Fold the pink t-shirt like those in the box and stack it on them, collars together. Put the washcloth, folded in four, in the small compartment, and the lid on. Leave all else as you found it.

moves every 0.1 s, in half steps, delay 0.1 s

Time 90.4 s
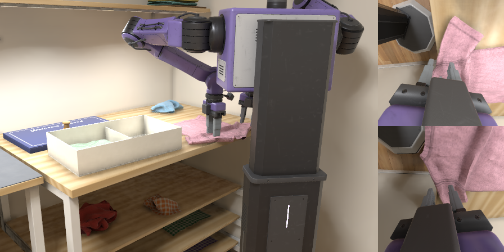C516 R565609636490599510413486547037e616483625 L525609596500600500451500587037e453511592

R502462499 L502462496
R502464499 L502464499
R502468499 L502466499
R502472499500500500503 L500472500500500500503
R500478500 L500478500
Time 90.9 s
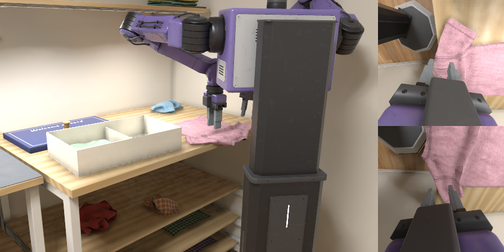C516 R565600635490599510413486547037e620478623 L526600595500600500452500588037e451507590

R500484500 L500484500
R500490500 L500490500
hold
hold
hold
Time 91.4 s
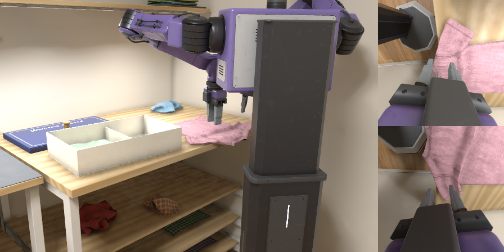C516 R566596635490599510413486547040e622476622 L526596595500600500452500587040e451505589

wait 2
R498496501499504498500 L498496510500504500500
R498494504499508498500 L494490521500508500500
R496488508496514498500 L489484537500512500500
R497486513496520498500 L485480548498518501500
R495482517495526497500 L481476565500524500500
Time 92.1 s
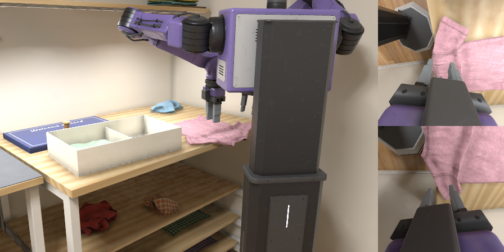C516 R565595636491599509415488552040e622475622 L525595599500600500456500590040e450503588

R495478519495530497500 L478472577500528500497
R495478519493534498500 L477470586500530500500
R494476521493534498500 L478468587500532500500e504482499
R495478519492536496500 L480470586500532500500
R495478519493536495500 L481472588500534500500
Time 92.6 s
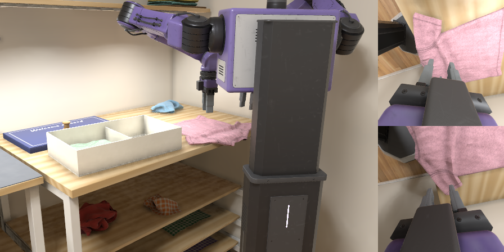C516 R564591640495600506430492571040e622474621 L520589616500600499476501597037e450498587

R497480518493536495500 L482476589500534500500
R498480520493536495500 L485478589501534502500
R498482520492536496500e500504503 L487482588501534502500
R498484520493536498500 L490486589501536502497
R498486520496536498500 L493488586500536500500
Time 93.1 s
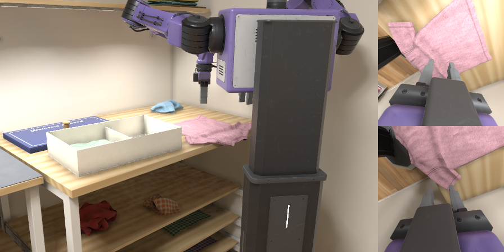C516 R563586644499600501451499587040e621474621 L516584635500600500501500600037e453495590

R499486521499538498500 L494490585500538500500
R500488518499538498500 L495492582502538499500
R500488518500538500497 L495494582502538499500
R500488516500536500497 L497494582502538499500
R500488518500536500500 L500494585500538500500
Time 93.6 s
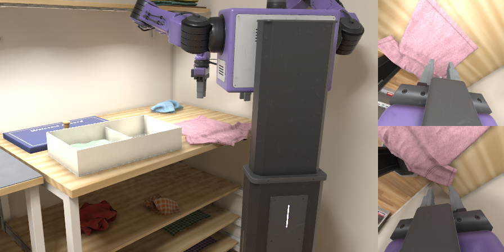C516 R563584648500600500477500597037e619473620 L515582653500600499529501596034e460495596

R502490519500536500500 L503494583500538500500
R502490519500536500500 L503496583501538502500
R502490519500536500500 L505496581503538500500
R501492517500536500500 L508496579502538499500
R504494515500534500500 L508496573502534499500
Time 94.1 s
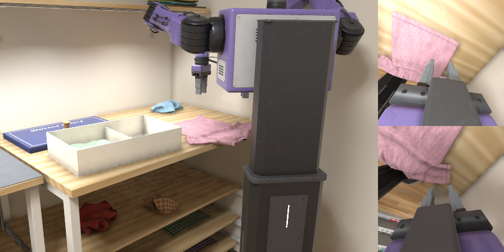C516 R563582652500600500501500600037e617471619 L515581669500600499552501585034e471497604

R503496513500530500500 L509498562500530500497
R503496510500522500500 L506500549501522502500
R504498507500516500500 L506500536501518502500
L504500520
hold
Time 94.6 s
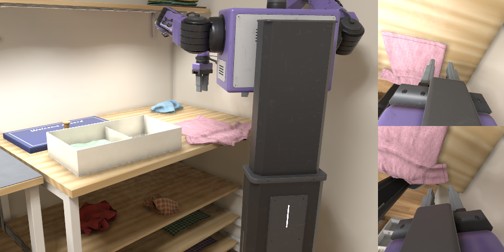C516 R564581655500600500523500597037e615471618 L516581683500600499569501572031e481502610

hold
hold
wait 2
R500504500e504506502 L500502500
R500514500e504516502 L500512500e497516500
R500528500e504532502 L500528500e497530500
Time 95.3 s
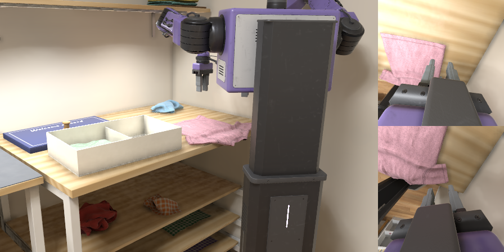C516 R564581655500600500523500597037e615471618 L516581683499600500570501571031e483502610

R500546500e501546502 L500546500e498546501
R500560500e497556503 L500562500e500556500
R500566500e495560504 L500566500e501560502
R500562500e497556503 L500562500e500558500
R500552500e500550500 L500550500e500552500
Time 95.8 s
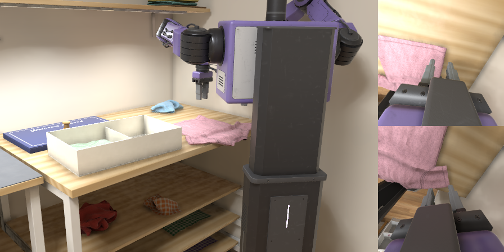C516 R564592655500600500523500597037e615480619 L516592683499600500570501571031e482512611

R500548500e500550500 L500550500e500550500
R500548500e502548499 L500548500e500548500
R500546500e502548499 L500548500e500548500
R500548500e502548499 L500548500e499548498
R500548500e502550499 L500548500e499550498
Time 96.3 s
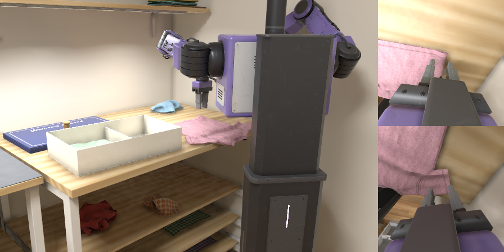C516 R564603655500600500523500597037e615491619 L516603683499600500570501571031e483523611

R499546498e503550497 L502546499e499548498
R500536500e505542496 L500534500e499542498
Re505524496 L500520500
L500506500
hold
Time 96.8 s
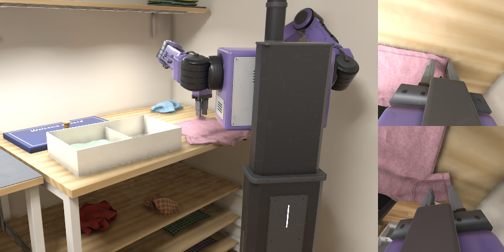C516 R564611655500600500523500597037e616501618 L516611683499600500570501571031e482532610

hold
hold
hold
R500508500 L500506500
R500512500 L500512500
R500518500 L500518500
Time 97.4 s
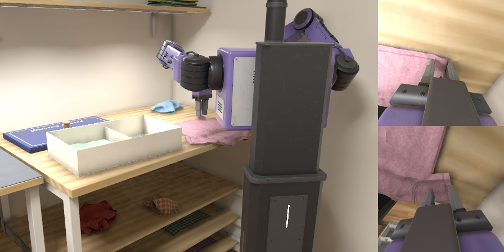C516 R564611655500600500523500597037e616501618 L517611683499600500570501571031e482532610

R501518502 L500520500
R501520502501502502500 L500520500502500499500
R501518502 L500518500
R500518500 L500518500
R498518501 L500516500
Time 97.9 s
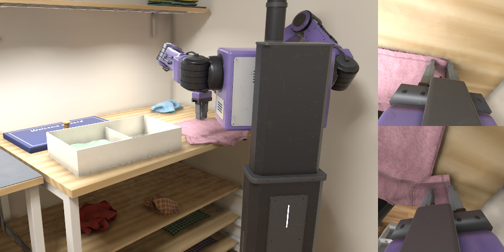C516 R564615655500600500524500597037e615503619 L516615683500600500570500571031e482535611

L502512499500502500500
hold
L500508500
L500508500499500498500
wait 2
R500506497500500500494 L499506498499500498495
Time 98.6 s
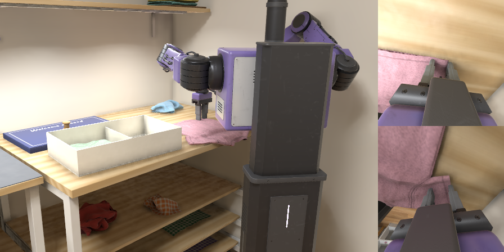C516 R564616655500600500524500597037e614504620 L517616683500600500571500571031e483536611

R499506496500500500490 L497506497500500500490
R499506493
R499506493499500498495 L496506498500500500497
R499506493 L495506497
R499506493499500498495 L495506497499500498497
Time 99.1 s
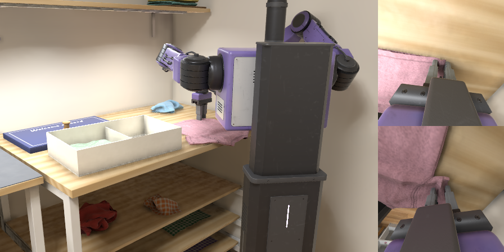C516 R564616654500600501524499597022e614504619 L516616683500600501571500571019e482535611

R499506493 L495506497
R499506493500500500495 L495506497499500498496
R498506491 L493506495
R498506491500500500496 L493506495500500500497
R498506491 L493506495
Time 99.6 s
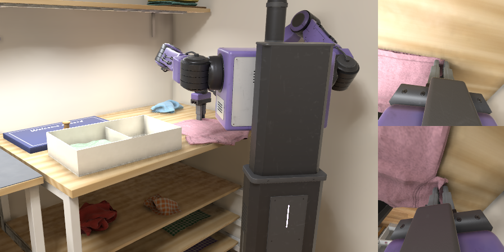C516 R564616653500600501524499597013e613503619 L515616682501600500571499571012e481535610

R498506491497498500495 L495506497500500500495
R498506491497498500495 L495506497
L495506497
R499506496500500500500
hold
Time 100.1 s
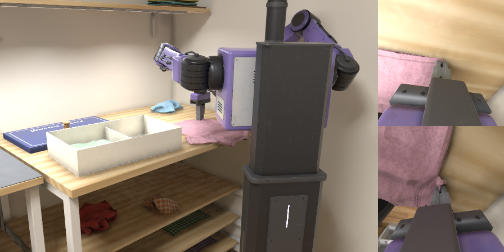C516 R563616652500600500524500597004e613503619 L515616681501600501571499571004e479535610

R499506496500500500490
hold
hold
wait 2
Re517512512
Re540528524
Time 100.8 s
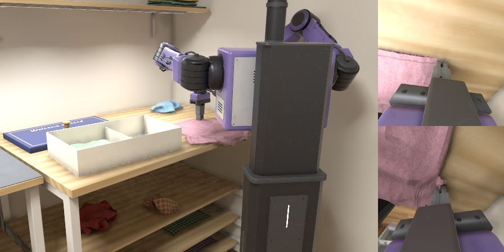C516 R563616651500600501524499597004e613502618 L514616681501600501571499571004e479535609

Re563546536
Re571558540
Re574570540
R500506500e573578536
Re569588531
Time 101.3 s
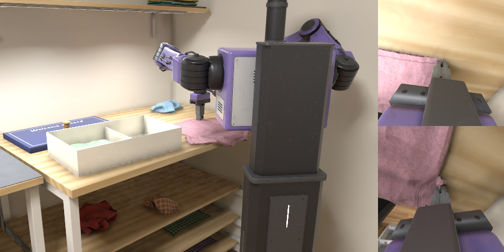C516 R563616651500600501524499597004e624510625 L514616681501600501571499571004e479535609

R505500509500500500500 L508502506 B500500500
R504498507
L503502503
R501498504
L501502502
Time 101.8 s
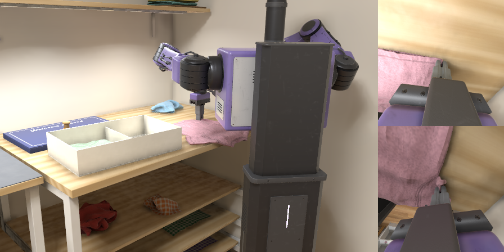C516 R562616651500600501524499597004e625511625 L514616681501600500571499571004e479535610

hold
hold
R501496502 L501498502
R501490502500502500500 L501494502
R500480500500506500500 L500490500502500499500
R497472497498510501500 L500484500
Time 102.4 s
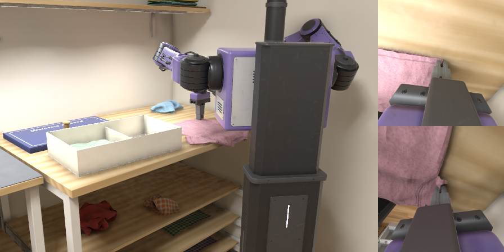C516 R563615651500600501524499597004e625511625 L514616681501600500571499571004e479534609

R495462494498512501500 L496480498503500497500
R491458492498514501500 L496476495503500497500
R487456487498518501500 L495476494505500493500
R483458483498522501500 L493474495506500492500
R479460478498524501500 L492476494508500491500
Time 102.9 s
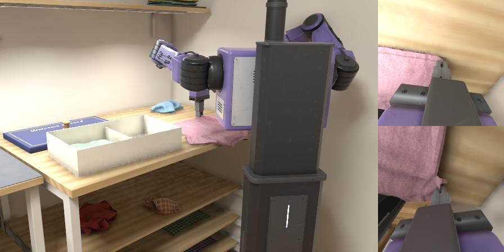C516 R561607650499600500534500594004e626506622 L514611680503600503571496571004e476532608

R477464475497524500500e491478486 L490478490508500491500
R474468475496526501500 L488482489508500491500
R473474473496528501500 L488484489510500490500
R472476472497530503500 L490486488511500488500
R469480468497532503500 L490488488511500488500
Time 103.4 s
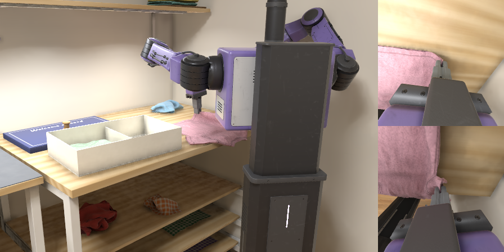C516 R556600644499600498552502586004e623501619 L512607678510599510570486570004e468529603

R469482468497532503500 L487488487511500488500
R469488468497532503500 L487492487511500488500
R470492470496532501500 L487494487513500487500
R469498468496532501500 L487498487513500487500
R468502470496532501500 L487500487513500487500
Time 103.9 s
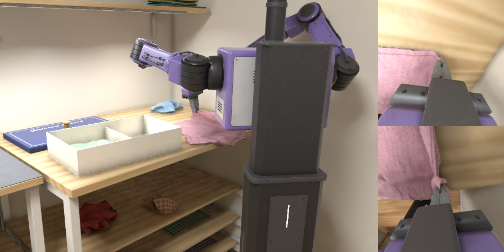C516 R549597638497600496570505571004e618496615 L509605676519596519568474568004e459530596

R469504471497530503500 L488502489511500488500
R479504481498522501500 L492502491
R491502489498512501500
hold
hold
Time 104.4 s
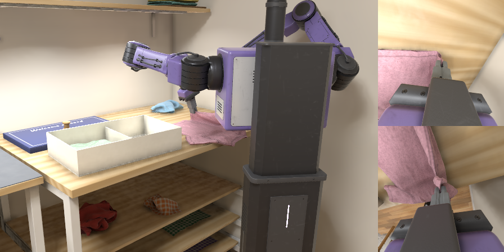C516 R545597633495600495581506558004e612494612 L507605674524594525566465567004e452532591

hold
hold
R497502497500504500500 L499500498502500499500
R492504494500508500500 L497502497503500497500
R488506489499512498500 L495504494505500496500
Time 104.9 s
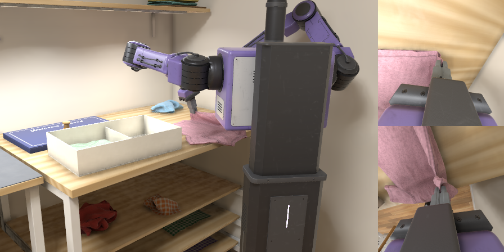C516 R545597633495600495582507557004e612494612 L507605674524594525566465566004e452532591

R485510484497516500500 L492504491505500493500
R481514480497520500500e480504498 L488506489508500491500
R479518478496524501500 L488508489510500490500
R479520478496528501500 L490510488511500488500
R479524478496528501500 L491512489510498490500
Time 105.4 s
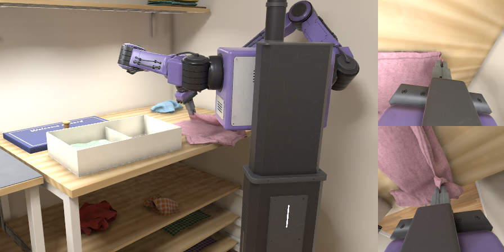C516 R541600629495600494589508545004e608495612 L505606672529591530564458564004e449534586

R482526481498524501500 L491514489508498491500
R483530483498518501500 L492516491505500493500
R486532486498512501500 L492518494505500496500
R487534487498508501500 L495518494503500497500
R491532492500506500500 L496518495503500497500
